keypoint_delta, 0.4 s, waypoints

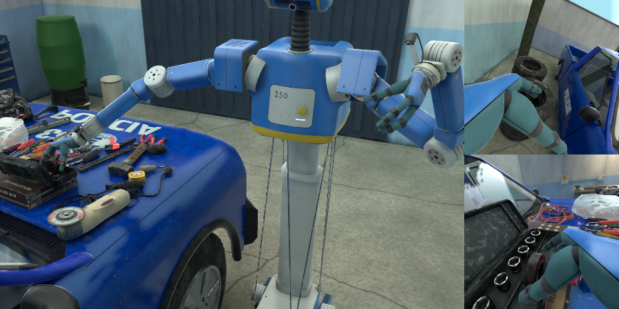R -710 794 1501, -29 68 -67, -92 0 40, 61, tips 15 -5 124, 15 98 126, 6 43 71. L 330 366 951, -86 51 7, -3 -19 98, 96, tips 15 12 123, 21 -106 124, 4 -106 125. Base. Camera 924, 0 45 89, 100 1 0

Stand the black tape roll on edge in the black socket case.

R501497502496500502504500498t500501500i500501500m500501503 L500500500t500500500 B500500500
